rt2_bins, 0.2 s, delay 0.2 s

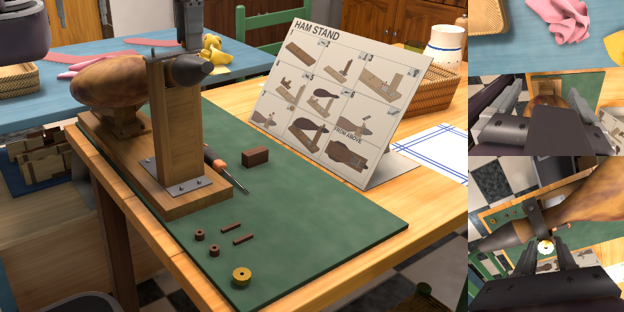R 359 -202 1085, -1 0 -100, 14 99 0, 38. L 325 332 1017, 0 0 -100, 97 -24 0, 94. Base. Camera -22 -930 1310, 47 73 -50, 84 -55 -1

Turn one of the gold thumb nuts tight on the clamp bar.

0 128 128 128 130 129 219 152 128 128 128 128 128 128 1 128 128 128
